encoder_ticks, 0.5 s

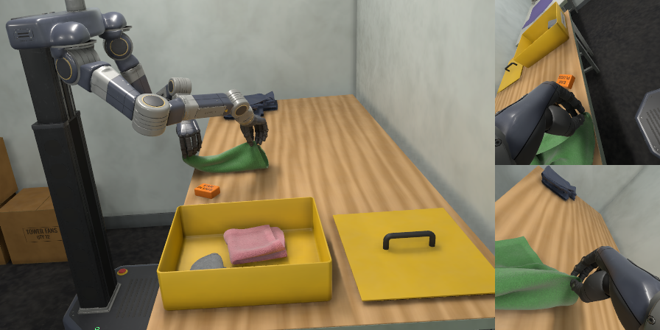R joints 30 66 -89 67 100 -44 -47, 566 -18 100, 6 16 -98, 34 92 17, 1, tips 17 43 122, 22 59 125, 4 58 125, -13 53 122, -28 55 109. L joints 21 20 -65 108 33 -85 -23, 332 -48 90, -2 7 -100, -24 97 7, 0, tips 16 -44 122, 22 -59 126, 4 -56 124, -12 -53 121, -27 -56 109. Torso joints 626. Base. Camera 609 -1552 639, -4 93 -38, 100 1 -8
2388,2794,1033,2814,3182,1551,1512,1,17,43,122,22,59,125,4,58,125,-13,53,122,-28,55,109,2287,2271,1312,3274,2424,1080,1790,0,16,-44,122,22,-59,126,4,-56,124,-12,-53,121,-27,-56,109,626,0,0,2048

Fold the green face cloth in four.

2424,2773,1044,2820,3192,1539,1469,0,17,55,117,21,49,122,4,54,123,-13,53,122,-28,55,109,2235,2294,1313,3238,2420,1108,1820,0,17,-57,116,20,-47,122,4,-55,124,-12,-53,121,-27,-56,109,626,0,0,2048
